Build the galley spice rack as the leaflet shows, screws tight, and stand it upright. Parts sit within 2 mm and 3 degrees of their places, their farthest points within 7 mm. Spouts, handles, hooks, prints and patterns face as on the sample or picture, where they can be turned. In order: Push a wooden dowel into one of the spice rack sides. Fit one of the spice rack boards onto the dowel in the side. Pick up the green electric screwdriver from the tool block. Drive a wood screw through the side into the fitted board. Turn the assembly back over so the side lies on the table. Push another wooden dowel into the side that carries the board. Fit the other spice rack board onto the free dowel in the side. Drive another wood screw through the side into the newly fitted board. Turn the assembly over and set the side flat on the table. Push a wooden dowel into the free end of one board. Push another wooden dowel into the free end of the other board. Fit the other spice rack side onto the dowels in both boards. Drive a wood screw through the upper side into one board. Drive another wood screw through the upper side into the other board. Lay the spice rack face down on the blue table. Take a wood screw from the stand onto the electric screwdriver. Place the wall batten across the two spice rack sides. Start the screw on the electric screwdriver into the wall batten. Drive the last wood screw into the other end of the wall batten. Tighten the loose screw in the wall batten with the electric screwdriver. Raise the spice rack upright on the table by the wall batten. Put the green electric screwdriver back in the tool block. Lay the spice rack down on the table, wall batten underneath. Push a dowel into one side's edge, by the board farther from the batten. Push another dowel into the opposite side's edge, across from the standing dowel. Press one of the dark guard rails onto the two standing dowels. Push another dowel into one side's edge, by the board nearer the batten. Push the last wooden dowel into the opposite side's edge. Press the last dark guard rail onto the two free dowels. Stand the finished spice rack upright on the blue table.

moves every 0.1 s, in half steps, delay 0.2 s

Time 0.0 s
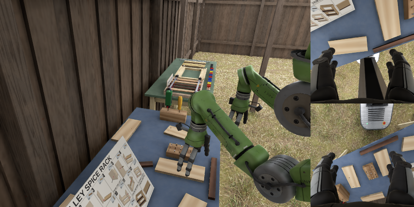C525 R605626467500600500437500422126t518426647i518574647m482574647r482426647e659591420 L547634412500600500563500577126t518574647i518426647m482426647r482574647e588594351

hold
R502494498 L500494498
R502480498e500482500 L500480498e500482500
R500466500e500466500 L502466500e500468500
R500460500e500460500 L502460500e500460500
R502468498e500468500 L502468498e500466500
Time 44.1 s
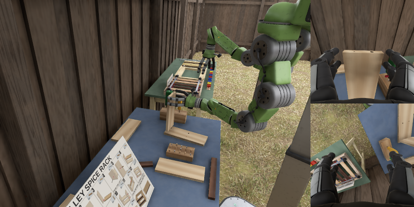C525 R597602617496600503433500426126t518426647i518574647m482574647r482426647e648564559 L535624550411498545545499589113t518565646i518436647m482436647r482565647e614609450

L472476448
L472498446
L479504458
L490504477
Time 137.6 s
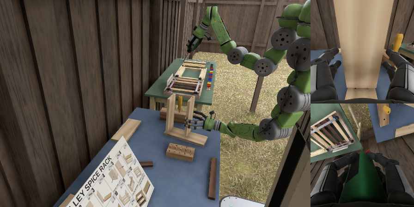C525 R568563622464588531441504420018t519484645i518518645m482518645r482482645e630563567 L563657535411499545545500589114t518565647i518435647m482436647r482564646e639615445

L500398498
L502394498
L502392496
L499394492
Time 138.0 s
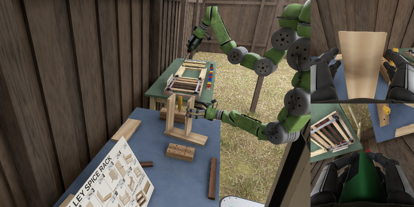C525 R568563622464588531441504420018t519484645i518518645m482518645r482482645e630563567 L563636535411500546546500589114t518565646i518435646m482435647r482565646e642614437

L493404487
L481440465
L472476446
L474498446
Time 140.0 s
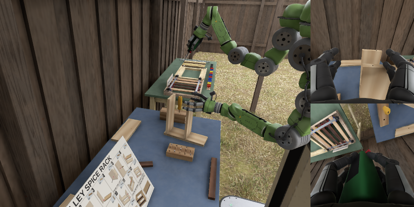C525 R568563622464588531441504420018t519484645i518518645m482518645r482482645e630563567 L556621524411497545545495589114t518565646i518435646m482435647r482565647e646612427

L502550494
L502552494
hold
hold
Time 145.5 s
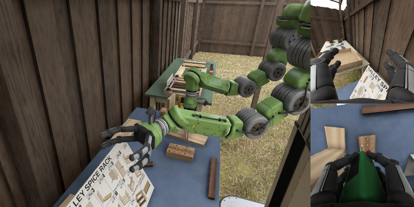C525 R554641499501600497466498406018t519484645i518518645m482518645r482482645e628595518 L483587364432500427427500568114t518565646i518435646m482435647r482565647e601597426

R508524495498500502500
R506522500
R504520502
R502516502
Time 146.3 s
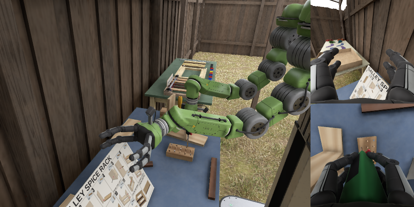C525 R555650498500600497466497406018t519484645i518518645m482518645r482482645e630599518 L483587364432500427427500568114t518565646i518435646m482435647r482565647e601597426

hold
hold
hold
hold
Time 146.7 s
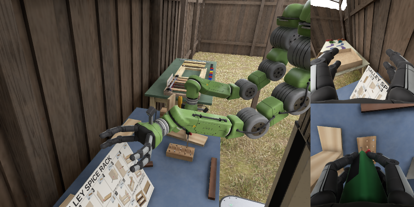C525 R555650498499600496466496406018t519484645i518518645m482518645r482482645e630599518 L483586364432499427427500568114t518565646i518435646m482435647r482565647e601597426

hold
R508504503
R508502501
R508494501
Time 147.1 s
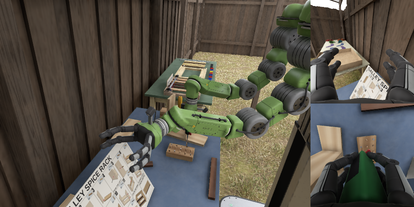C525 R555650498499600497466496406018t519484645i518518645m482518645r482482645e630599518 L483587364432500427427500568114t518565646i518435646m482435647r482565647e601597426

R506486502
R502476502
R502470500
R504468502
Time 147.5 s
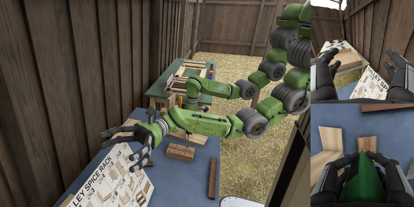C525 R555649498499600497466497406018t519484645i518518645m482518645r482482645e630599518 L483587364432500427427500568114t518565646i518435646m482435647r482565647e601597426

R504466502
R505468508
R507472512
R509480517
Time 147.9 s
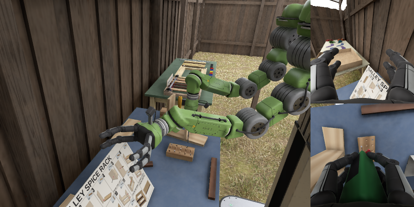C525 R556643498499600496466496406018t519484645i518518645m482518645r482482645e630597518 L483587364432500427427500568114t518565646i518435646m482435647r482565647e601597426

R507484517
R507490513
hold
hold
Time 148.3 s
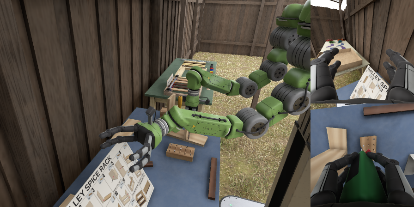C525 R557639501499600496466496406018t519484645i518518645m482518645r482482645e630596519 L483587364432500427427500568114t518565646i518435646m482435647r482565647e601597426

hold
R500506494
R499518488
R499524486
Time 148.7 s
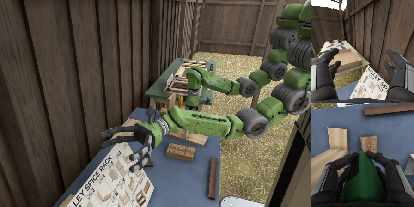C525 R557639501500600497466497406018t519484645i518518645m482518645r482482645e630596519 L483587364432500427427500568114t518565646i518435646m482435647r482565647e601597426

R499526486502500502500
R499526490
R504526496
R504522500
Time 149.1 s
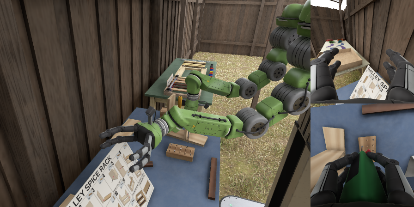C525 R556645498499600498466498406018t519484645i518518645m482518645r482482645e630597518 L483587364432500427427500568114t518565646i518435646m482435647r482565647e601597426

R502518502
R502514502
R502508502
R504508502
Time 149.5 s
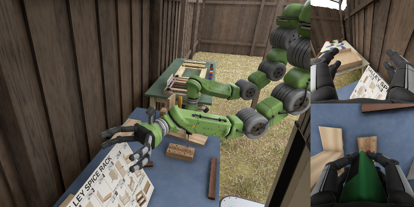C525 R556650498499600498467498406018t519484645i518518645m482518645r482482645e631599518 L483587364432500427427500568114t518565646i518435646m482435647r482565647e601597426

hold
hold
hold
hold
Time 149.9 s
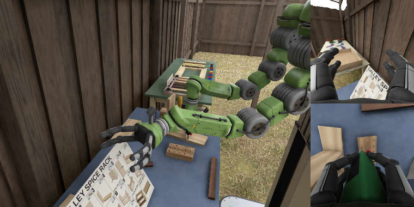C525 R555650498499600498466498406018t519484645i518518645m482518645r482482645e630599518 L483587364432499427427500568114t518565646i518435646m482435647r482565647e601597426

hold
R506500502
R506496502
R504490502
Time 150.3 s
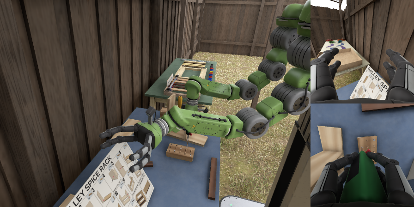C525 R555651498499600498466498406018t519484645i518518645m482518645r482482645e630599518 L483587364432500427427500568114t518565646i518435646m482435647r482565647e601597426

R502482500
R502474500
R504470502
R504466502
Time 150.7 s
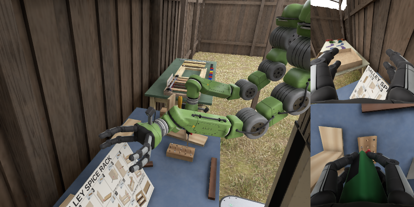C525 R556649498499600498466498406018t519484645i518518645m482518645r482482645e631599518 L483587364432500427427500568114t518565646i518435646m482435647r482565647e601597426

R502468502
R500470506
R501474514
R499478518
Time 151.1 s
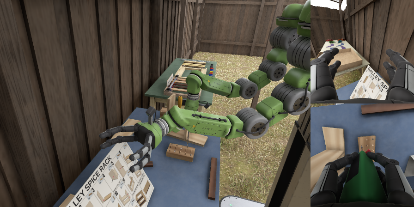C525 R556643498499600498466497406018t519484645i518518645m482518645r482482645e630597518 L483587364432499427427500568114t518565646i518435646m482435647r482565647e601597426

R500482520
R501488514
hold
hold
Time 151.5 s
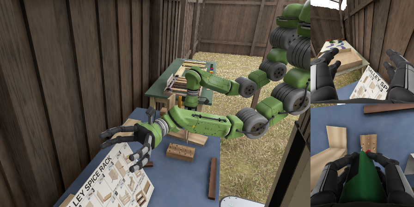C525 R555639501499600497466497406018t519484645i518518645m482518645r482482645e629596519 L483587364432500427427500568114t518565646i518435646m482435647r482565647e601597426

hold
R502480502500502506500
R498460506501506512500
R491442517504510520500
R484432531506514526500e515492507 Le496500500
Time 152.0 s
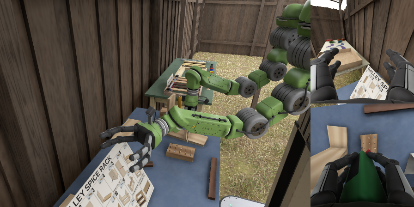C525 R555638502498600498466497406018t519484645i518518645m482518645r482482645e630596519 L483587364432500427427500568114t518565646i518435646m482435647r482565647e601597426

R480424550506518530500
R481418570506522528500
R491424589508522521500
R502434602507524515500
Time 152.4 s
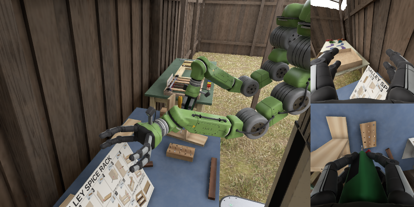C525 R552627506483599501459494409018t519484645i518518645m482518645r482482645e633594521 L483587364432500427427500568114t518565646i518435646m482435647r482565647e601597426

R521452611507524510500
R535466616506524506500
R543476617506522504500
R543478619504522502500
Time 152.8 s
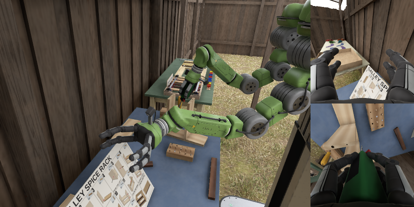C525 R550611528469594511444491418018t519484645i518518645m482518645r482482645e635593526 L483587364432500427427500568114t518565646i518435646m482435647r482565647e601597426

R535474620502524502500
R527470620502526502500
R521466621500524504500
R519462619498524504500
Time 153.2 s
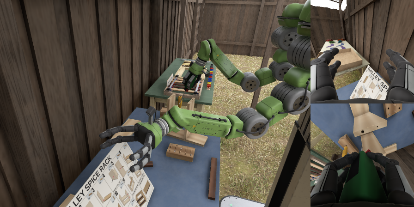C525 R558606553469593518431491428018t519484645i518518645m482518645r482482645e639593533 L483587364432499427427500568114t518565646i518435646m482435647r482565647e601597426

R519460619496524506500
R523460619496526506500e486472551 Le498502500
R525460616496526506500e486470553
R527458610494524504500e486466555 Le496502500
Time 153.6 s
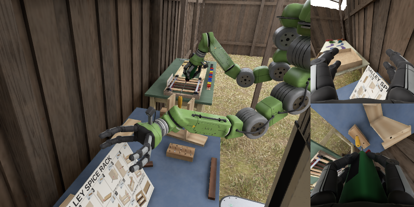C525 R562599579470593522420488441018t519484645i518518645m482518645r482482645e637589543 L483587364432500427427500568114t518565646i518435646m482435647r482565647e601597426

R526460600492522505500e486464555 Le496504500
R525462586494520502500e492458549 Le496504500
R523466570494518500500e493456541 Le496504500
R522468556494514498500
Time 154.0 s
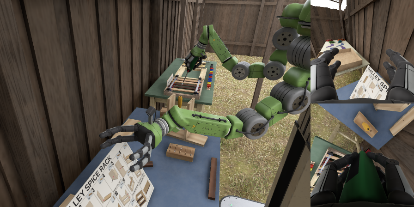C525 R567591602470593523412482457018t519484645i518518645m482518645r482482645e635582554 L483586365432499427427500568114t518565646i518435646m482435647r482565647e601598426

R519474541494510498500
R514478527496508500500
R509486513
R504492504500502500500
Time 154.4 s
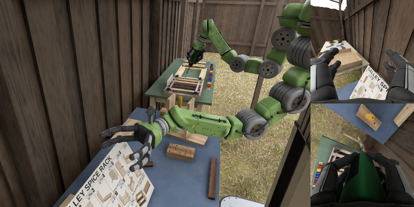C525 R571585615473594521407481467018t519484645i518518645m482518645r482482645e634573562 L483586365432499427427500568114t518565646i518435646m482435647r482565647e601599426

hold
hold
hold
hold
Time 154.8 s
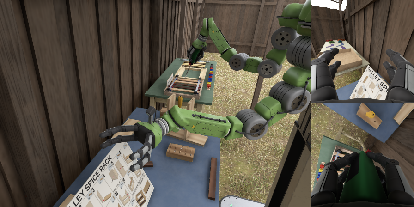C525 R571584617474594521407480470018t519484645i518518645m482518645r482482645e633572564 L483586365432499427427500568114t518565646i518435646m482435647r482565647e601599426

R504498496
hold
hold
R504496498
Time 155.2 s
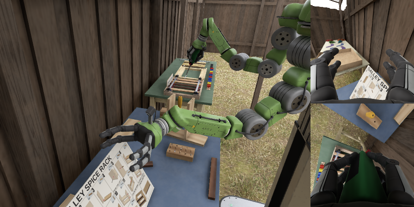C525 R571584617474594521407481470018t519484645i518518645m482518645r482482645e633572563 L483586365432499427427500568114t518565646i518435646m482435647r482565647e601599426

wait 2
B497497497
B490489490
B479478481
B469469473
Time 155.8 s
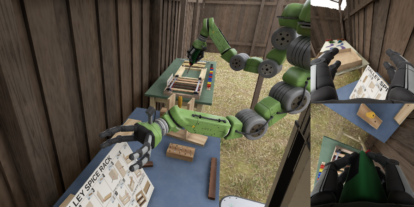C525 R572584617474594521406481470018t519484645i518518645m482518645r482482645e634572563 L483587366431500427427500569114t518565646i518435646m482435647r482565647e601599426

B461462467
B458459463
B459459464
B464464468
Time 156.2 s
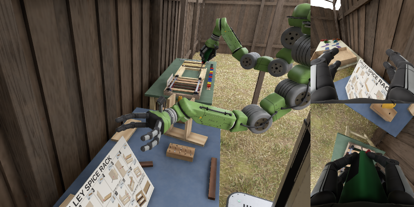C525 R602584635476594523404481478018t519484645i518518645m482518645r482482645e656572574 L492586391426499433433500574114t518565646i518435646m482435647r482565647e613599439

B472472475
B482483484
hold
hold
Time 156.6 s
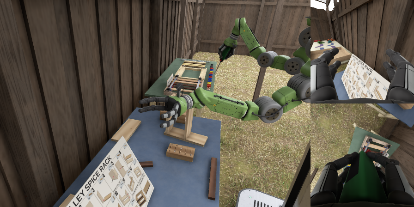C525 R636584651477594525403480486018t519484645i518518645m482518645r482482645e684572585 L505585418420499440440500580114t518565646i518435646m482435647r482565647e629599455

hold
hold
hold
hold
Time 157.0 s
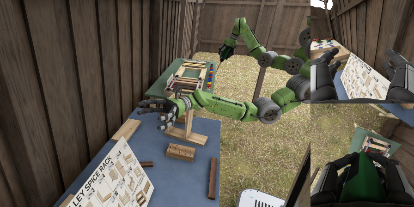C525 R634584649478594525403481487018t519484645i518518645m482518645r482482645e687572586 L502588417420500440440500580114t518565646i518435646m482435647r482565647e630599456

hold
hold
hold
hold
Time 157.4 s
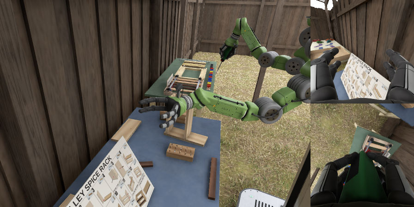C525 R637584650478594525403480487018t519484645i518518645m482518645r482482645e688572586 L505586418420499440440500580114t518565646i518435646m482435647r482565647e631599456

L500504498
R504496498 L511512511500502500500t500502500i500498500m500498500r500502500
L520524527500504498500
L527540540500506496500
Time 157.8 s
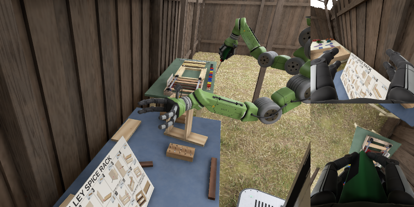C525 R635584650478594525403481487018t519484645i518518645m482518645r482482645e688572586 L504587418420500440440500580114t518565646i518435646m482435647r482565647e631599456

L530554552500508496500
L535572566500512494500
L538580573498514494500
L542586577498514494500
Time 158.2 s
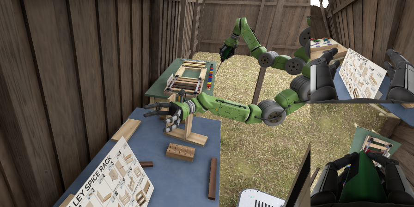C525 R636584650478594525403480487018t519484645i518518645m482518645r482482645e688572586 L508595426417501444444502583118t518567646i518433646m482433646r482567647e637603458

L546584579499514492500
L550586580499516492500
L550584580499516492500
L550584580499516492500
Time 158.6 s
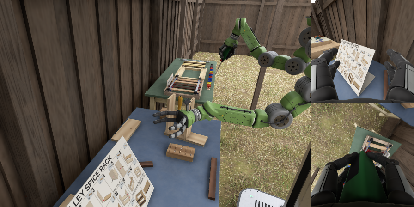C525 R636584650478594525403481487018t519484645i518518645m482518645r482482645e688572586 L518615445412506453454506588118t518567646i518433646m482433646r482567647e648608461

L552582578499518492500
L554582578501518492500
L556580578501518492500
L562580579499520492500
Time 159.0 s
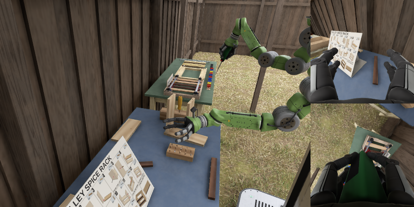C525 R636584650478594525403481487018t519484645i518518645m482518645r482482645e688572586 L529634463407511464465509593118t518567646i518433646m482433646r482567647e658612462

L566576577499520492500
L570572575501522492500
L574570573504524494500
L578564574504526494500
